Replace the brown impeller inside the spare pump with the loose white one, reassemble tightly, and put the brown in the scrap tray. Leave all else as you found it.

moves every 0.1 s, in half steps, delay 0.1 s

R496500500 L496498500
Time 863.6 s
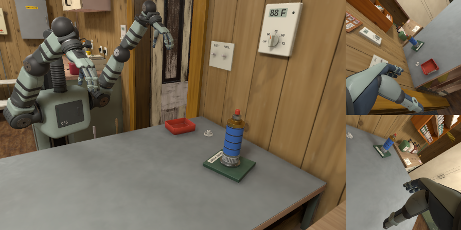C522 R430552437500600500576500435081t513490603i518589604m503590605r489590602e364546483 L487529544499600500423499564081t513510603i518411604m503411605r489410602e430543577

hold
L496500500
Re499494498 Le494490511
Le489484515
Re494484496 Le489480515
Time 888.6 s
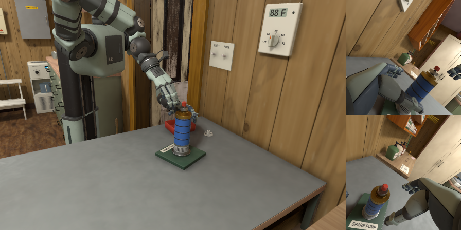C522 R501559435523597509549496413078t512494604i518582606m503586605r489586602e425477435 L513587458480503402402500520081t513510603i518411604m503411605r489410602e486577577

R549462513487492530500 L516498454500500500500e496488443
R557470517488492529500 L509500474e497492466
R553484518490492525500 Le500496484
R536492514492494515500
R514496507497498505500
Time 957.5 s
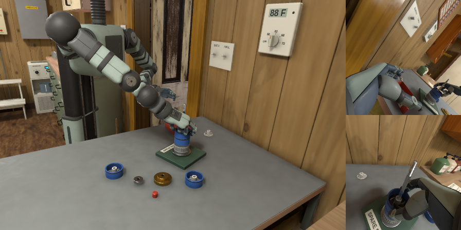C522 R512592437515586548596500471054t513506605i521572605m505572606r492534555e425508418 L492586526508503400400500492080t512507604i518414605m503415605r490414602e465572634

Rt500505500i499498500m500498500
Rt501513499i499493500m500495499r500500498
Rt501519498i499491499m500493498
R498500501r500500497
Rt500518498i499490499m500491499
Rr500500498
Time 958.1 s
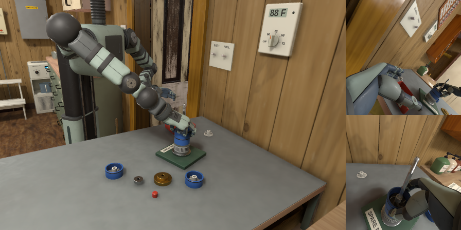C522 R512592437515586548596500471052t513507605i520572605m505571605r492534552e425508418 L492586526508503400400500492080t512507604i518414605m503415605r490414602e465572634

Rr500500498
R498496501
R498480501r500500498
R498460501
R498442501t501518498r500501498
R498432501
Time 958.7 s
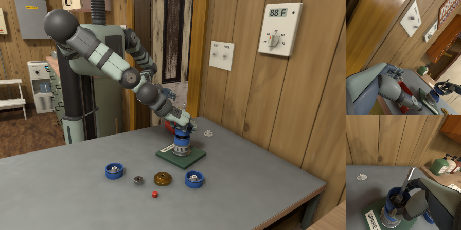C522 R512586437515586548596500471052t512507605i520572605m505571605r492534549e422504418 L492586526508503400400500492080t512507604i518414605m503415605r490414602e465572634

R498428504
R500430503r500501499
R498430501e480474504
R498428501e480476504
R498428501
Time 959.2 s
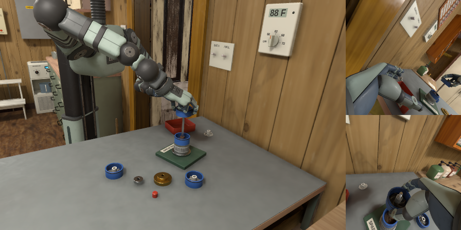C522 R512567437515586548596500471052t512507605i520572605m505571605r492536548e416497419 L492586526508503400400500492080t512507604i518414605m503415605r490414602e465572634

R495432497500502500500
R483446478498508501500
R469462455498514501500
R455496433500518500500
R449530420500520500500
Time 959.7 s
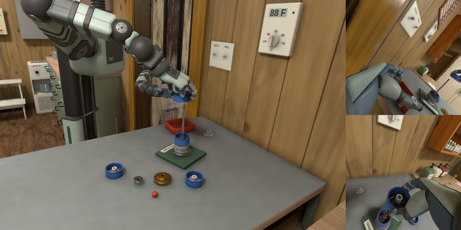C522 R505557426519587546592500461052t512507605i520572605m505571605r492536548e406494418 L492586527508503400400500492080t512507604i518414605m503415605r490414602e465572634

R446554417500522500500
R450562421500522500500
R451566426499524498500
R453568427499524498500
R451568429500522500500
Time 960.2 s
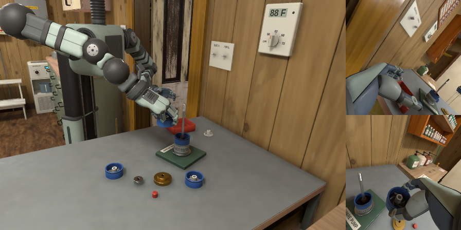C522 R493574405529586541582500443052t512507605i520572605m505571605r492536548e394507414 L492586526508504400400500492080t512507604i518414605m503415605r490414602e465572634

R453568427498522501500e472556492
R451568426498524501500e475552495
R451568426500524500500e485540497
R454566429499522498500
R454568432499522498500
